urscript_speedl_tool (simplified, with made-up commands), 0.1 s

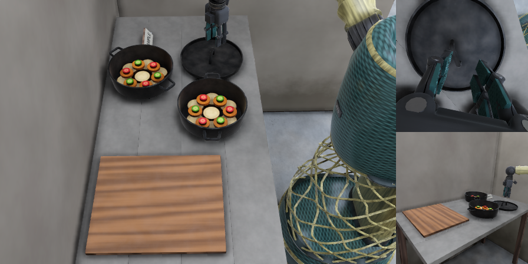R 71 1063 1355, 0 100 -1, 68 0 -73, 45. Base. Camera 1993, 0 78 63, 100 0 0

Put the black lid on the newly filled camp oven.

speedl(in_tool([-0.002, -0.010, 0.012, 0.02, 0.01, -0.73]), a=5)
rq_move(153)
set_base([0.000, 0.000, 0.00])
